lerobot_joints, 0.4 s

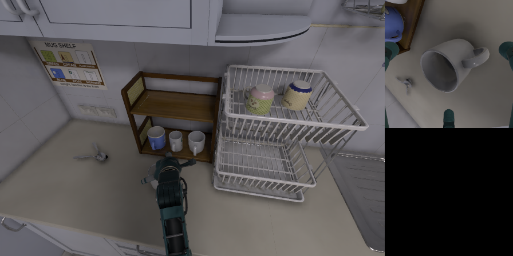R joints -11 5 132 -4 -68 -158, 517 103 128, 48 27 -84, -88 15 -45, 144, tips 0 -80 153, 70 40 153, -70 40 152. Torso joints 672. Base. Head -1 41. Camera 113 -2 725, 75 -2 -66, -2 -100 0
{"j1.pos": -11.0, "j2.pos": 5.4, "j3.pos": 131.9, "j4.pos": -4.4, "j5.pos": -67.9, "j6.pos": -157.6, "grip.pos": 97, "thumb_x.pos": 0.0, "thumb_y.pos": -80.3, "thumb_z.pos": 152.7, "index_x.pos": 69.6, "index_y.pos": 40.2, "index_z.pos": 152.6, "middle_x.pos": -69.5, "middle_y.pos": 40.1, "middle_z.pos": 152.5, "t1.pos": 672.4, "forward.pos": 0.0, "left.pos": 0.0, "turn_left.pos": 0.0, "pan.pos": -1.3, "tilt.pos": 41.4}

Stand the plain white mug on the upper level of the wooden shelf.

{"j1.pos": -8.9, "j2.pos": -1.9, "j3.pos": 131.6, "j4.pos": -0.1, "j5.pos": -52.1, "j6.pos": -159.4, "grip.pos": 97, "thumb_x.pos": 0.0, "thumb_y.pos": -79.6, "thumb_z.pos": 152.8, "index_x.pos": 69.3, "index_y.pos": 40.5, "index_z.pos": 152.7, "middle_x.pos": -69.2, "middle_y.pos": 40.5, "middle_z.pos": 152.5, "t1.pos": 672.4, "forward.pos": 0.0, "left.pos": 0.0, "turn_left.pos": 0.0, "pan.pos": -1.3, "tilt.pos": 41.4}
